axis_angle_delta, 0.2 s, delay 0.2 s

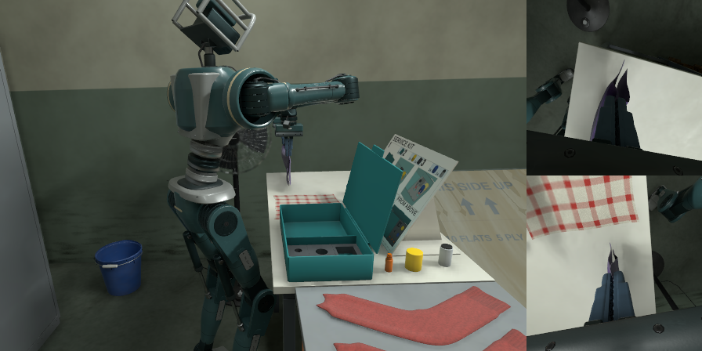R 365 -14 991, 0 2 -100, -82 57 1, 2. L 523 193 990, 0 -1 -100, 82 -57 0, 2. Base. Camera -571 -1071 1309, 58 76 -28, 79 -61 -3

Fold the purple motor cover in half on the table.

right position: -4.9 3.2 0.5; rotation: -0.19 0.94 0.29 0.2; gripper: 0.3
left position: -4.7 3.4 0.5; rotation: 0.35 0.93 0.04 0.2; gripper: 0.3
base: 0.0 0.0 0.0
